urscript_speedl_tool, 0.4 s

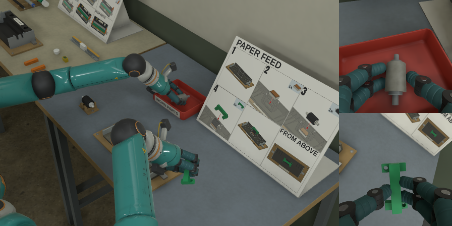R 47 804 763, 55 77 33, 82 -45 -34, 7, tips 0 -12 144, 12 12 145, -12 12 146. L 39 931 1215, 61 74 28, 40 2 -92, 26, tips 0 23 145, 12 -21 147, -12 -19 146. Base. Camera 957, 0 63 77, 100 -1 0

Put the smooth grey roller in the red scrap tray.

speedl(in_tool([0.000, 0.000, 0.000, 0.00, 0.00, 0.00]), a=5) # right
rq_move(255) # right
set_thumb([0.000, 0.000, 0.000]) # right
set_index([0.000, 0.000, 0.000]) # right
set_middle([0.000, 0.000, 0.000]) # right
speedl(in_tool([0.007, -0.002, -0.016, 0.00, 0.00, 0.00]), a=5) # left
rq_move(167) # left
set_thumb([0.000, 0.019, 0.002]) # left
set_index([0.000, -0.015, 0.000]) # left
set_middle([0.000, -0.033, 0.001]) # left
set_base([0.000, 0.000, 0.000])
